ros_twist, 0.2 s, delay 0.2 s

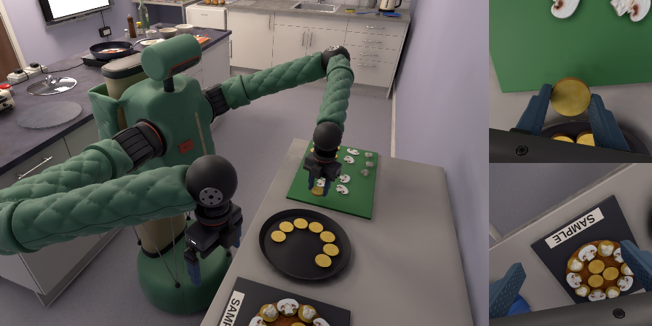R 643 -492 223, 0 0 -100, 8 100 0, 110. L 679 20 68, 0 1 -100, 99 -11 0, 43. Camera 920 -825 775, -44 69 -58, 84 54 1

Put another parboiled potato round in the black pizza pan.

right_twist: {linear: {x: 0.000, y: 0.001, z: 0.000}, angular: {x: 0.00, y: 0.00, z: 0.00}}
right_gripper: {position: 0.110}
left_twist: {linear: {x: -0.010, y: -0.245, z: -0.004}, angular: {x: 0.03, y: 0.01, z: 0.07}}
left_gripper: {position: 0.040}
